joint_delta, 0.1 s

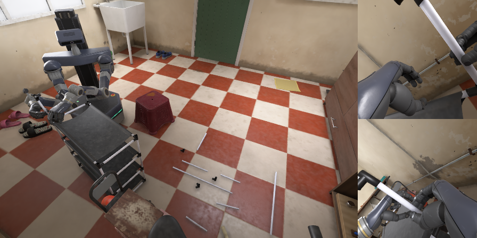R joints -11 45 41 103 38 -79 44, 605 -203 643, 49 87 -2, 87 -49 -2, 7, tips 15 35 124, 23 57 124, 7 57 125, -10 43 56, -22 42 51. L joints -16 78 -15 47 33 -59 -14, 701 -138 617, 35 -33 -88, -64 60 -48, 32, tips 15 -23 124, 24 -70 125, 6 -70 125, -10 -40 66, -21 -39 59. Torso joints 26. Base. Camera 1729 303 1392, -70 26 -67, 34 94 1

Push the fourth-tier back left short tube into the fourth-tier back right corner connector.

R498498500502496503502493t502523491i499491496m499489495r500500500l501500500 L500500500500500500500501t500500500i500500500r500500500l500500500 B500500500
